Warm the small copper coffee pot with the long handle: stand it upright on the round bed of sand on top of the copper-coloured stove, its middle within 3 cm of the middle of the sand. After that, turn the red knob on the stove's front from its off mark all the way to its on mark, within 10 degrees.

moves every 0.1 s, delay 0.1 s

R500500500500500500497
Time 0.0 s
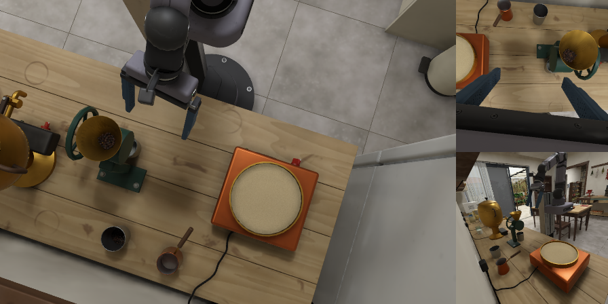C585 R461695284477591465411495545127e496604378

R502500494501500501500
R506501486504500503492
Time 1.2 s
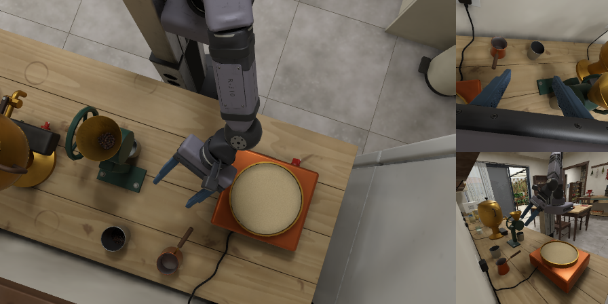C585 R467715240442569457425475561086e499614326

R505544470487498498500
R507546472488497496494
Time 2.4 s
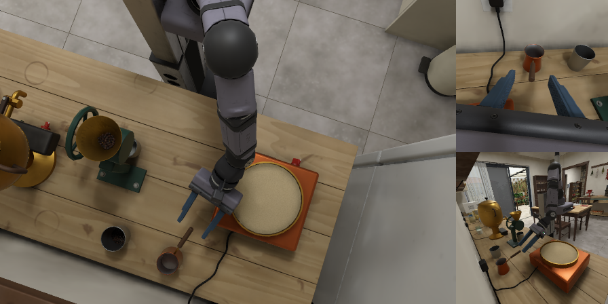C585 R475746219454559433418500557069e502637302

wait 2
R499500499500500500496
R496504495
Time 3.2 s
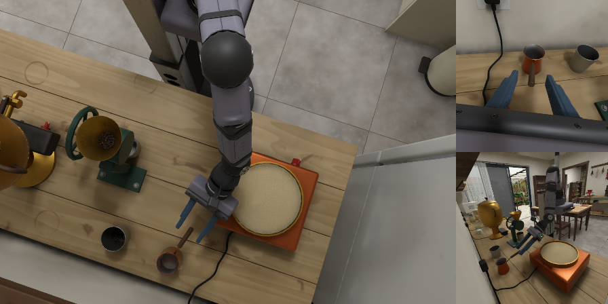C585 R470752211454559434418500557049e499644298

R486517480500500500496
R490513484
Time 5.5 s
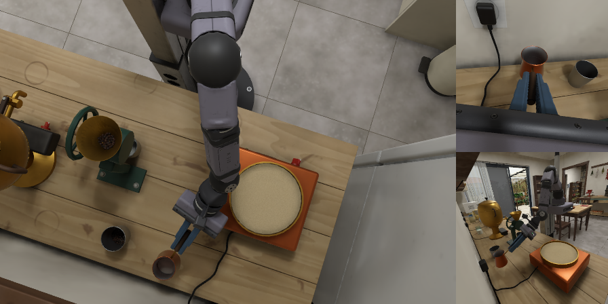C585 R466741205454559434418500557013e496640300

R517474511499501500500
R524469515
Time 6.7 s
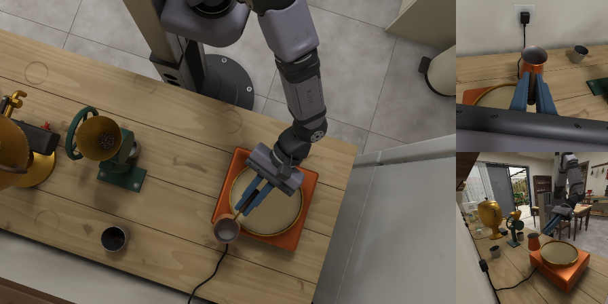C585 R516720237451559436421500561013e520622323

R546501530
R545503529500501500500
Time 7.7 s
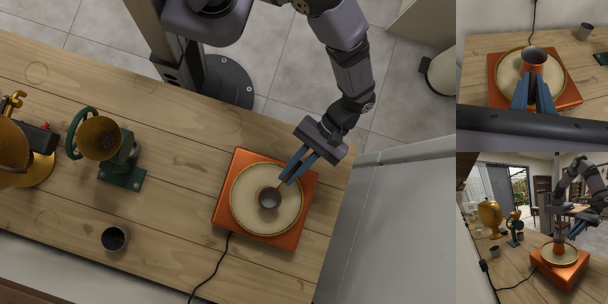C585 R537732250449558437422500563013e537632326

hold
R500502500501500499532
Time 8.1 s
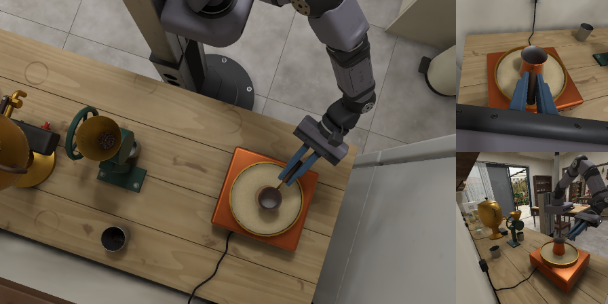C585 R537733250449559437422500563045e537632326

hold
R500500501
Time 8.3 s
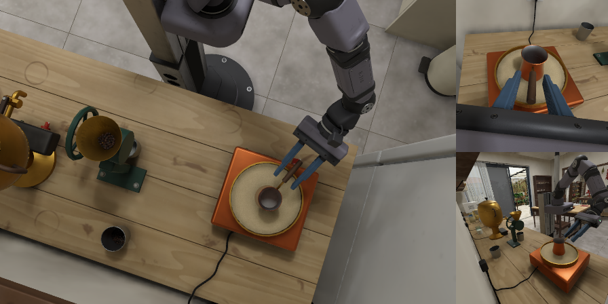C585 R537733250449559437422500563045e537632326

R505500507
R512499514
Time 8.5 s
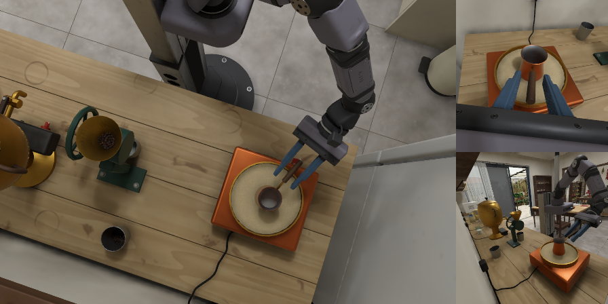C585 R539733252449559437422500563045e537632327

R519499524501499501500
R525501531502498504497
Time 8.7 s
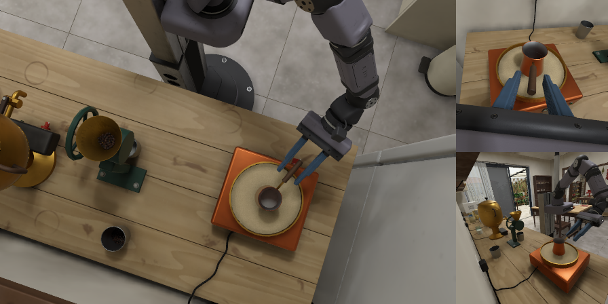C585 R543733258449559437422498562045e539631329

R527509533507494512500
R526520531512489519500
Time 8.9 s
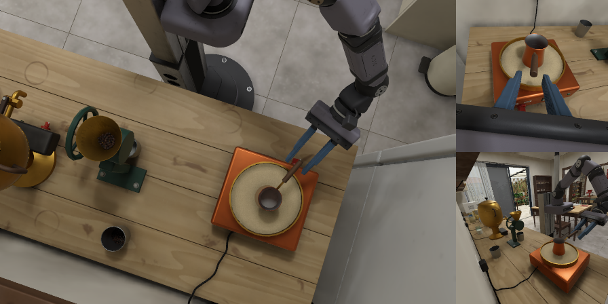C585 R549735265446557438419486557042e544634333

R522532523514488523500
R517541515515488523500
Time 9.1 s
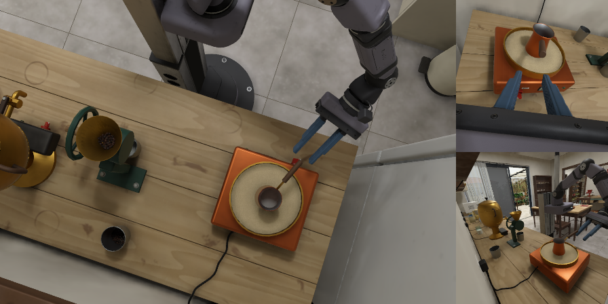C585 R554743269442554439419466547042e551642334

R514543511515489522500
R512538509514490519497
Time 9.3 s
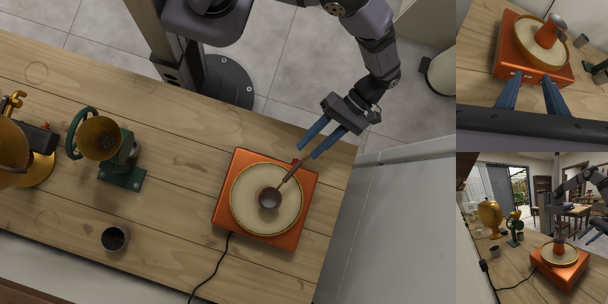C585 R557752271438551440423448536042e556654334

R509529507511492515500
R507520505508495510500
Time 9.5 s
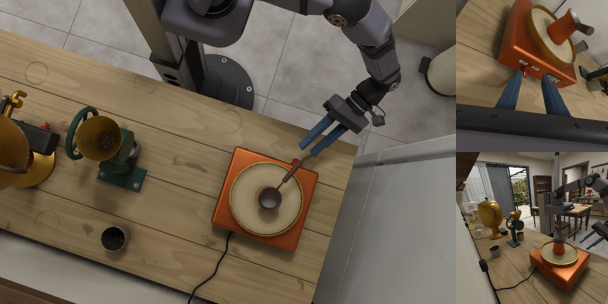C585 R558756273436549441426440529039e559662335

R504510502504497504500
R501503500
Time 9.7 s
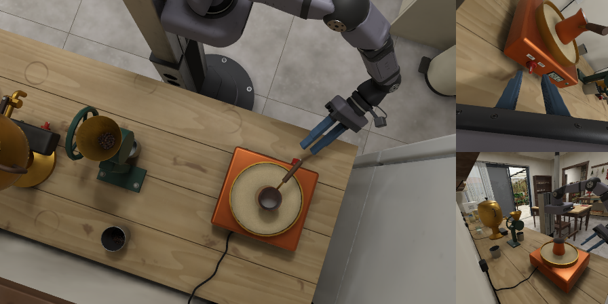C585 R559759273436549441428436525039e560666335

hold
R500500500500500500500
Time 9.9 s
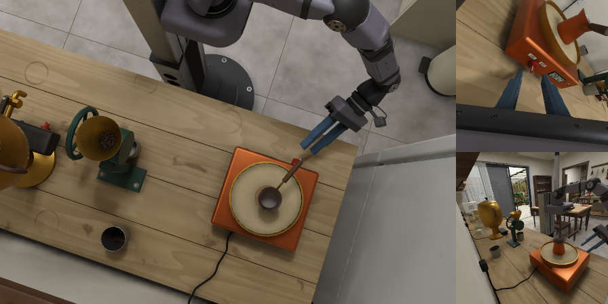C585 R559759273436549441428436525039e560666335

hold
hold
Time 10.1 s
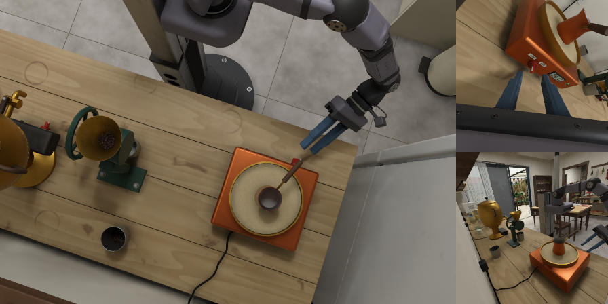C585 R559759273436549441428436525039e560666335

hold
R495504495500500500494
R491508491500500500489
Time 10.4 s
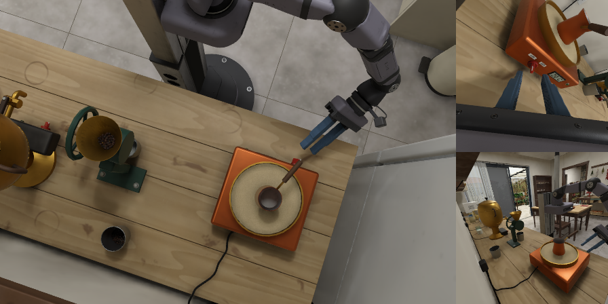C585 R558760273436549441428436525038e559666334

R486511488
R485512487
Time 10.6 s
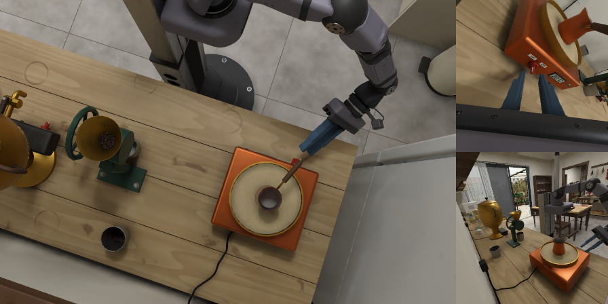C585 R556761271436549441428436525028e559667332

R487511487
R490508490
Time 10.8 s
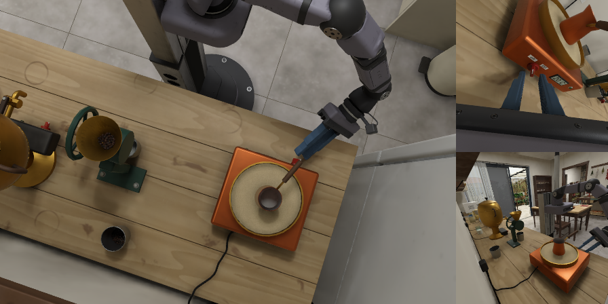C585 R553764268436549441428436525028e558668330

R495504495
R498501499
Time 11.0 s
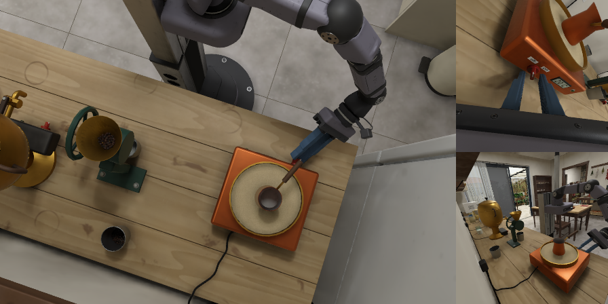C585 R551766266436549441428436525028e557669329

hold
R500500500500500500472
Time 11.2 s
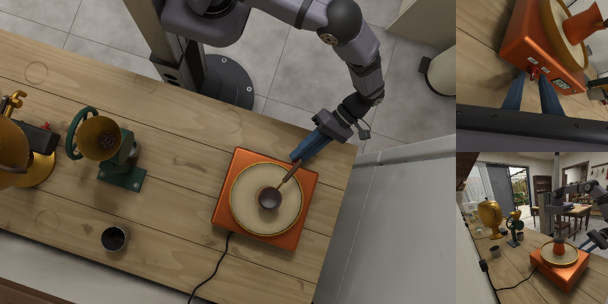C585 R551766266436549441428436525028e557669329

hold
hold
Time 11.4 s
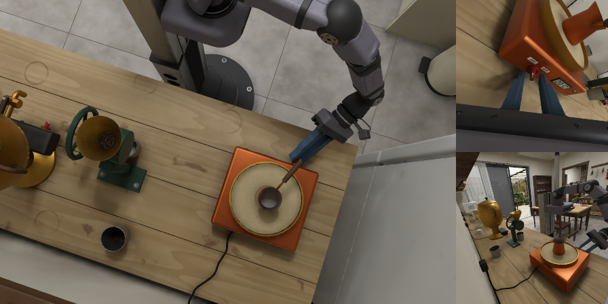C585 R551766266436549441428436525011e557669329

hold
R501500500499500497500
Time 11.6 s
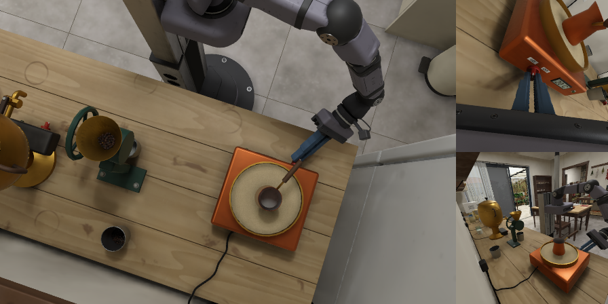C585 R551766266436549441428436525009e557669329

R501500500497500491500
R501500500495500486500
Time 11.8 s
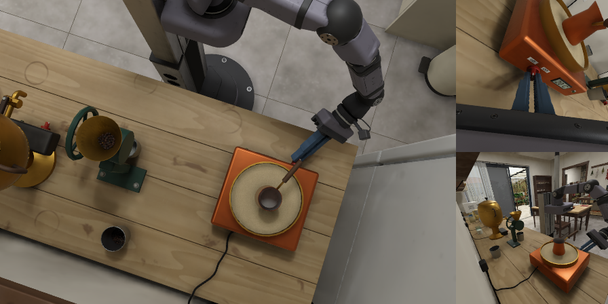C585 R551766266439552440424441526009e557666329

R501500500495500483500
R502500500494500482500
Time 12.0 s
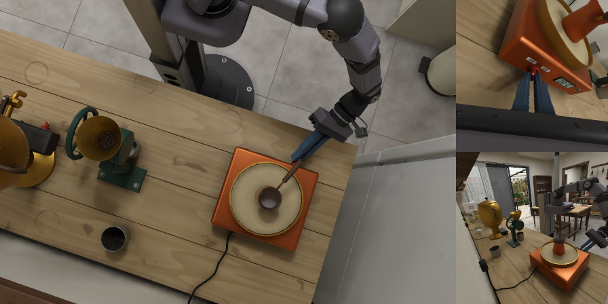C585 R551766266446556437417452529009e556660329

R502500499494500482500
R502500499494500482500
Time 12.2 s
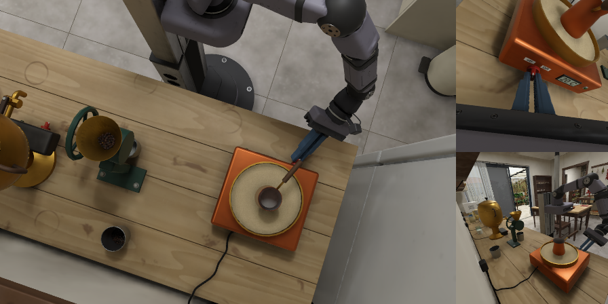C585 R551766266454560435411465531009e554655329

R502500499494500482500
R502499499494500482500
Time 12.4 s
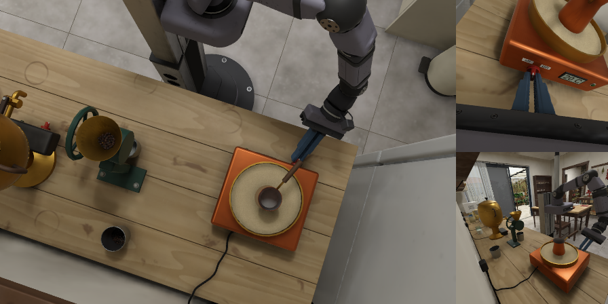C585 R552766266462563432408479532009e553651329

R502499498494500482500
R502499498494500482500
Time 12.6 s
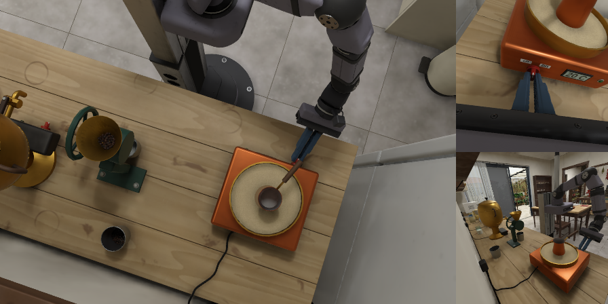C585 R552766266471564429406494532009e551649329

R502499498494500481500
R502499498494500481500
